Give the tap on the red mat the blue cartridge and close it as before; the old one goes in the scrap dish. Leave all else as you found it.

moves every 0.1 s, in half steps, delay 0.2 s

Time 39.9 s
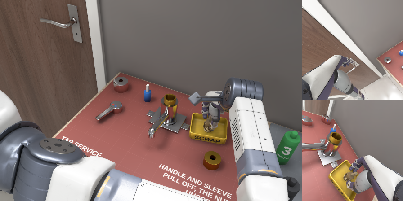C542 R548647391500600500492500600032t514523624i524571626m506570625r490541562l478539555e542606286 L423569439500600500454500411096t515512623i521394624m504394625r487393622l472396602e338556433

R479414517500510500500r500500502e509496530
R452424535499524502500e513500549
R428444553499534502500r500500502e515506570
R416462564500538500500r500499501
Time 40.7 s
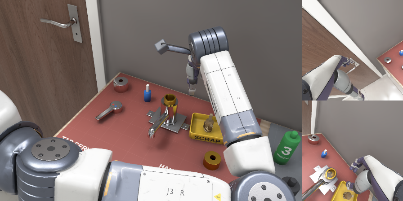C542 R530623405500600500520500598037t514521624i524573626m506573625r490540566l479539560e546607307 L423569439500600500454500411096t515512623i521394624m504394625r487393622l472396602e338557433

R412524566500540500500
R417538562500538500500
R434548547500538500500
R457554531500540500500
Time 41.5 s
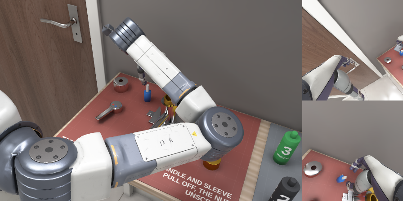C542 R502636426500600500577500564037t514521624i524573626m506573625r490540566l479539560e535609352 L423569439500600500454500411096t515512623i521394624m504394625r487393622l472396602e338556433

R503498499501594498500e459372550
R506496499501556498500
hold
R501502498499502502500
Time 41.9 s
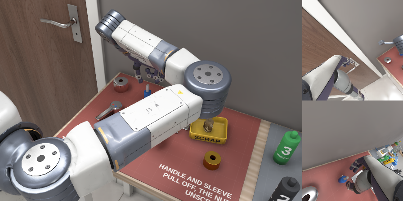C542 R502636426501600500600499501037t514521624i524573626m506573625r490540566l479539560e529587362 L423569439500600500454500411096t515512623i521394624m504394625r487393622l472396602e338556433

hold
hold
hold
R494512501500508500500e492490509
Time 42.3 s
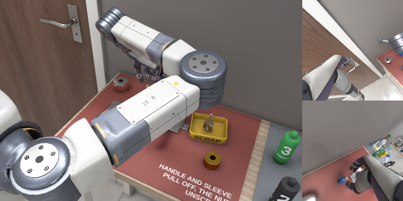C542 R502636426500600500600500497037t514521624i524573626m506573625r490540566l479539560e529588363 L423569439500600500454500411096t515512623i521394624m504394625r487393622l472396602e338556433

R492528504500516500500e484482516
R492544504e487482513
R496554502t501505500i500494500m500495500e490482508
R500548500e492484504
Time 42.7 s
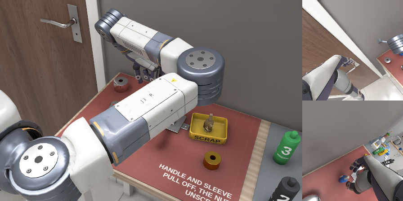C542 R501639426500600500600500492037t514521624i524573626m506573625r490540566l479539560e527586364 L423569439500600500454500411096t515512623i521394624m504394625r487393622l472396602e338556433

R501532498t500505500i500494500m500495500e495492504
R501516498t500505500i500494500m500495500e500500500
R500506500t500504500i500494500m500495500
Rt500504500i500494500m500495500
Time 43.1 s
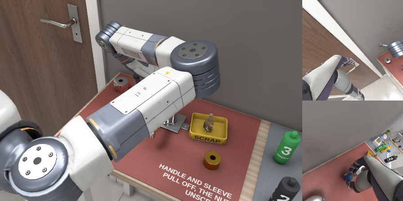C542 R501648426500600500600500490026t515526624i524567626m506567625r490540566l479539560e525583366 L423569439500600500454500411096t515512623i521394624m504394625r487393622l472396602e338556433

Rt500499500i500498500m500495500
Rt501511497i499494498m500496498r500500499l500500499
Rt502522493i498490496m500492496r500500497l500500498
Rt503531488i498486495m499488494l500500497
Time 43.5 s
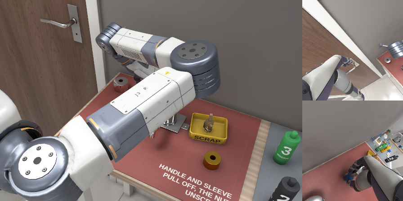C542 R501648426500600500600500490020t515527625i524562626m506563626r490540566l479539560e525583366 L423569439500600500454500411096t515512623i521394624m504394625r487393622l472396602e338556433

Rr500500497
Ri498485494m499487494r500500497l501501497
Rm500486494
Rr500500497l501501498
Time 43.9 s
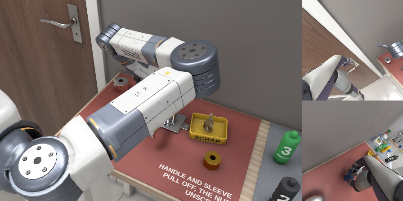C542 R501649426500600500600500490016t515531624i524561626m506563625r491540562l479539557e525583366 L423569439500600500454500411096t515512623i521394624m504394625r487393622l472396602e338556433

R500486500r499500497l500500498e497480498
R500460500e489450495
R504428493500492500500r500501498l500500498e488418478
R511404483500478500500e503418452
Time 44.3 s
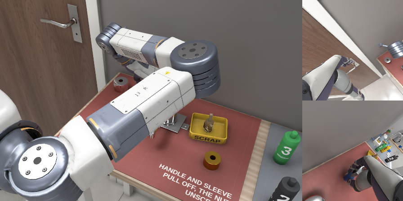C542 R501648426500600500600500490016t515531624i525561625m507563625r491540559l479540554e525582366 L423569439500600500454500411096t515512623i521394624m504394625r487393622l472396602e338556433

R523396465500468500500e527438424
R537406445500462500500t504529489r499501499l500501499e542458401
R551428428500462500500e553478381
R560450415500462500500e557500365
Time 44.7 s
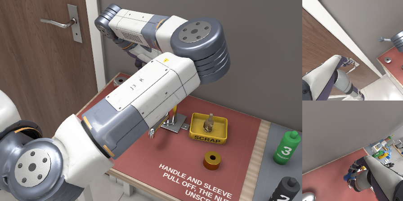C542 R503630423500600500600500503016t515531624i525561625m507563625r491541558l479540552e526567357 L422569439500600500454500411096t515512623i521394624m504394625r487393622l472396602e338556433

R556476420500462500500r500501499l500501499e552520369
R543504435500462500500
R528516458499446502500
R512512482497416501500
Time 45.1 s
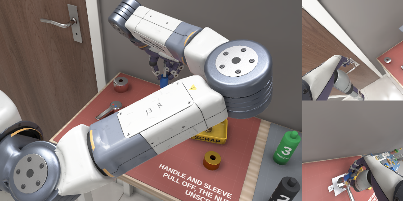C542 R515619405500600501594500534016t515531624i525561625m507563625r490542556l478541551e539568325 L423569439500600500454500411096t515512623i521394624m504394625r487393622l472396602e338556433

R503502495498394499500
R500498500500390500500
R500500500502392501500
R502500501502398501500t505529489r500501500
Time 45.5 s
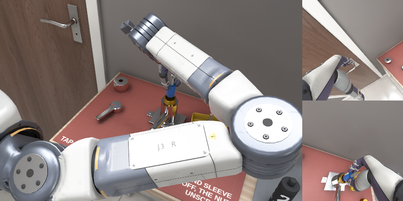C542 R517621402500600499558500581016t515531624i525561625m507563625r490542556l478542551e544580306 L423569439500600500454500411096t515512623i521394624m504394625r487393622l472396602e338556433

R501500503502400501500
R501500503500402500500e502512494
R501500503500402500500
R502498501500398500500
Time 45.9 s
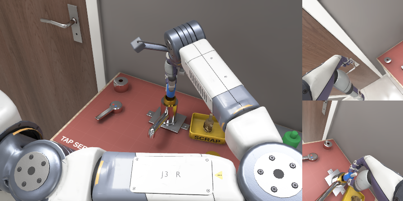C542 R517621401500600500498500600016t515531624i525561625m507563625r490543556l478542551e544586300 L423569439500600500454500411096t515512623i521394624m504394625r487393622l472396602e338556433

R500500500502394501500
R500500500502388501500
R499502502500384500500
R499500502500404500500
